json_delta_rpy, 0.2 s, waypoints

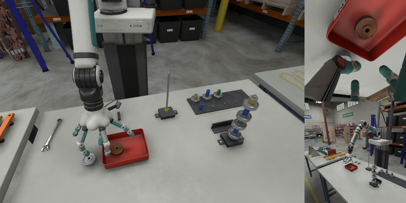R 683 58 75, 28 1 -96, 96 4 28, 63, tips 0 3 139, 110 -36 130, 34 46 147, -34 46 147, -110 -36 130. Base. Camera 999 274 575, -74 -6 -67, -7 100 -1

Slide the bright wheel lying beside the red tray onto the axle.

{"arm": {"position": {"x": 6.7, "y": -23.4, "z": 3.4}, "rotation": {"roll": 0.0, "pitch": 0.1, "yaw": 20.4}, "thumb": {"thumb_x": 0.0, "thumb_y": -0.1, "thumb_z": 0.0}, "index": {"index_x": 1.2, "index_y": -0.4, "index_z": -1.2}, "middle": {"middle_x": 0.1, "middle_y": 0.8, "middle_z": -0.2}, "ring": {"ring_x": -0.1, "ring_y": 0.7, "ring_z": -0.2}, "little": {"little_x": -1.2, "little_y": -0.3, "little_z": -1.2}}, "base": {"forward": -0.4, "left": -0.3, "turn_left": 0.0}}
